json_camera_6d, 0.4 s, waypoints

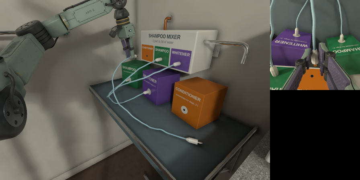R -22 -190 699, 22 81 55, -62 -32 72, 16. Base. Camera 382, -2 -90 -43
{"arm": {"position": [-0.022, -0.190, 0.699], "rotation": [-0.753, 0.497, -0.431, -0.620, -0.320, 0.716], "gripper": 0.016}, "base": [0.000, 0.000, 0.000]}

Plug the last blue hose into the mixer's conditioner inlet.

{"arm": {"position": [0.013, -0.193, 0.721], "rotation": [-0.798, 0.474, -0.371, -0.557, -0.347, 0.754], "gripper": 0.000}, "base": [0.001, 0.000, 0.000]}
